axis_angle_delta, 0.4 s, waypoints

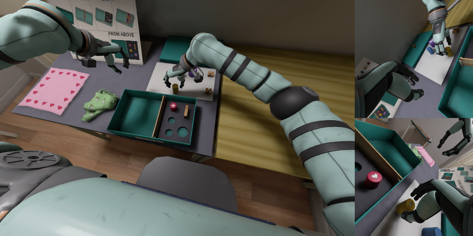R 501 124 62, 0 0 -100, -5 100 0, 40, tips 12 13 104, 18 66 105, 3 66 105. L 458 307 172, 0 1 -100, -94 35 1, 20, tips 13 -23 104, 18 -55 105, 4 -55 105. Base. Head 13 54. Camera 169 19 488, 38 13 -91, 22 -97 -5

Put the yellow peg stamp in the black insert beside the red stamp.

right position: 0.0 0.0 -1.0; rotation: -0.15 -0.98 0.11 0.1; gripper: 4.0; thumb: 0.0 0.0 0.0; index: 0.0 0.0 0.0; middle: 0.0 0.0 0.0
left position: 0.0 0.0 0.0; gripper: 2.0; thumb: 0.0 0.1 0.1; index: 0.0 0.0 0.0; middle: 0.0 0.0 0.0
base: 0.0 0.0 0.0
